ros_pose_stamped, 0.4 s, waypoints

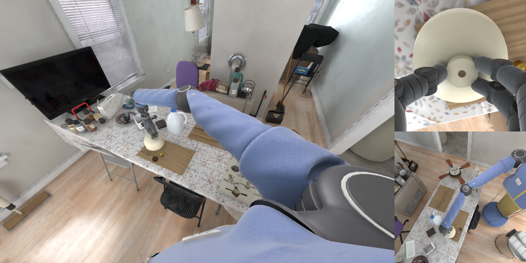R 971 19 884, -1 1 -100, -92 -39 0, 31, tips 0 -27 175, 15 26 177, -15 26 177. Base. Head -23 46. Camera 135 -34 1700, 64 -27 -72, -39 -92 0
pose: {position: {x: 0.9708, y: 0.0187, z: 0.8841}, orientation: {x: -0.833, y: 0.554, z: 0.004, w: 0.000}}
gripper: {position: 0.0306}
thumb: {thumb_x: 0.0000, thumb_y: -0.0272, thumb_z: 0.1754}
index: {index_x: 0.0152, index_y: 0.0264, index_z: 0.1773}
middle: {middle_x: -0.0152, middle_y: 0.0255, middle_z: 0.1771}
base: {forward: 0.0000, left: 0.0000, turn_left: 0.000}
head: {pan: -0.399, tilt: 0.799}

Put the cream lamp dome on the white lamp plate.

pose: {position: {x: 0.9649, y: 0.0075, z: 0.9070}, orientation: {x: -0.833, y: 0.554, z: 0.002, w: 0.002}}
gripper: {position: 0.0163}
thumb: {thumb_x: 0.0000, thumb_y: -0.0011, thumb_z: 0.1645}
index: {index_x: 0.0152, index_y: 0.0060, index_z: 0.1705}
middle: {middle_x: -0.0152, middle_y: 0.0057, middle_z: 0.1706}
head: {pan: -0.397, tilt: 0.799}
